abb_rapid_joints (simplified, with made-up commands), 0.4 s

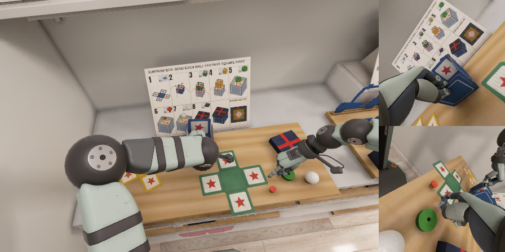R joints 120 55 44 110 37 -28 -120, 425 -210 42, 0 -7 -100, 1 100 -7, 0, tips 28 65 80, 24 92 102, 4 34 54, -8 31 50. L joints 122 17 55 114 58 31 3, 537 78 105, 20 -1 -98, -98 0 -20, 0, tips 12 -33 104, 20 -40 105, 5 -42 105, -9 -36 47. Torso joints 687. Base. Camera 165 133 715, 61 -4 -79, -12 -99 -5
T_ROB_R: MoveAbsJ [120.4,54.7,44.2,110.2,36.7,-27.9,-119.7], v10, fine, tool0;
T_ROB_R: g_MoveTo 0.0;
T_ROB_R: Set_thumb [27.9,65.2,79.6];
T_ROB_R: Set_index [24.5,92.3,102.3];
T_ROB_R: Set_middle [4.2,34.2,53.5];
T_ROB_R: Set_ring [-8.5,31.5,49.7];
T_ROB_L: MoveAbsJ [121.8,17.4,55.1,114.3,57.8,30.8,3.3], v10, fine, tool0;
T_ROB_L: g_MoveTo 0.0;
T_ROB_L: Set_thumb [12.3,-33.4,103.8];
T_ROB_L: Set_index [20.4,-40.1,104.9];
T_ROB_L: Set_middle [5.1,-42.1,104.9];
T_ROB_L: Set_ring [-8.6,-35.7,46.8];
Set_torso [686.6];
Set_base [0.0,0.0,0.0];

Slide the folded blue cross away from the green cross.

T_ROB_R: MoveAbsJ [120.3,54.7,44.2,110.1,36.6,-28.0,-119.7], v10, fine, tool0;
T_ROB_R: Set_index [24.5,92.2,102.3];
T_ROB_R: Set_ring [-8.5,31.4,49.8];
T_ROB_L: MoveAbsJ [124.3,20.2,54.1,122.8,60.3,33.0,8.3], v100, fine, tool0;
T_ROB_L: Set_thumb [19.0,-66.4,83.8];
T_ROB_L: Set_index [13.6,-22.8,95.3];
T_ROB_L: Set_middle [3.3,-25.8,94.3];
T_ROB_L: Set_ring [-8.6,-35.3,47.1];
